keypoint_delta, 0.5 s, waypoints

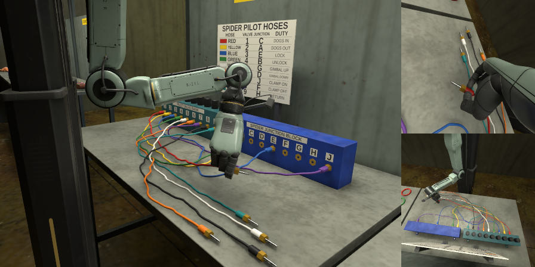R 81 347 778, -2 95 31, -27 30 -92, 3, tips 22 40 128, 25 69 131, 8 54 75, -14 51 68. Base. Camera 415, 0 29 96, 100 0 0

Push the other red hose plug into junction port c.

R519481663474501496496499505t501510496i502491495m500500500r500499500 B500500500
